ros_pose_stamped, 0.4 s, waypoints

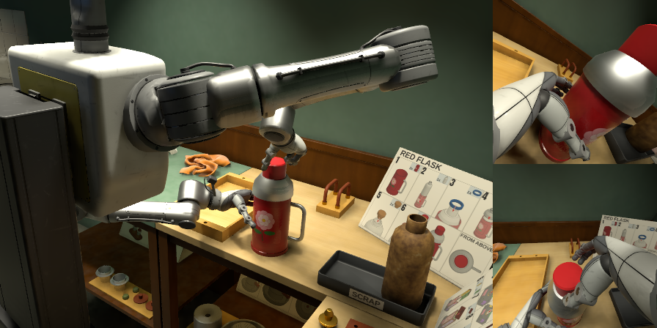R 547 -91 288, 14 51 -85, 96 -27 0, 77, tips 11 4 134, 26 98 136, 7 97 135, -11 45 64. L 546 -58 109, 18 -92 -34, -98 -20 1, 104, tips 8 19 129, 25 -120 131, 7 -121 130, -11 -119 128. Base. Camera -387 -760 752, 71 59 -38, 65 -76 3
right_pose: {position: {x: 0.5467, y: -0.0909, z: 0.2884}, orientation: {x: -0.765, y: -0.582, z: -0.219, w: 0.166}}
right_gripper: {position: 0.0770}
right_thumb: {thumb_x: 0.0110, thumb_y: 0.0039, thumb_z: 0.1336}
right_index: {index_x: 0.0259, index_y: 0.0976, index_z: 0.1356}
right_middle: {middle_x: 0.0071, middle_y: 0.0967, middle_z: 0.1349}
right_ring: {ring_x: -0.0109, ring_y: 0.0449, ring_z: 0.0642}
left_pose: {position: {x: 0.5462, y: -0.0579, z: 0.1089}, orientation: {x: 0.635, y: -0.518, z: 0.442, w: 0.364}}
left_gripper: {position: 0.1037}
left_thumb: {thumb_x: 0.0077, thumb_y: 0.0190, thumb_z: 0.1286}
left_index: {index_x: 0.0254, index_y: -0.1203, index_z: 0.1309}
left_middle: {middle_x: 0.0072, middle_y: -0.1207, middle_z: 0.1305}
left_ring: {ring_x: -0.0107, ring_y: -0.1191, ring_z: 0.1283}
base: {forward: 0.0000, left: 0.0000, turn_left: 0.000}

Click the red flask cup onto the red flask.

right_pose: {position: {x: 0.5402, y: -0.1154, z: 0.3510}, orientation: {x: -0.763, y: -0.584, z: -0.218, w: 0.168}}
right_gripper: {position: 0.1024}
right_thumb: {thumb_x: 0.0094, thumb_y: -0.0077, thumb_z: 0.1336}
right_index: {index_x: 0.0258, index_y: 0.1101, index_z: 0.1356}
right_middle: {middle_x: 0.0071, middle_y: 0.1124, middle_z: 0.1350}
right_ring: {ring_x: -0.0110, ring_y: 0.0435, ring_z: 0.0701}
left_pose: {position: {x: 0.5328, y: 0.0045, z: 0.1415}, orientation: {x: 0.635, y: -0.518, z: 0.444, w: 0.363}}
left_thumb: {thumb_x: 0.0063, thumb_y: 0.0318, thumb_z: 0.1204}
left_index: {index_x: 0.0247, index_y: -0.1343, index_z: 0.1202}
left_middle: {middle_x: 0.0064, middle_y: -0.1364, middle_z: 0.1186}
left_ring: {ring_x: -0.0113, ring_y: -0.1342, ring_z: 0.1169}
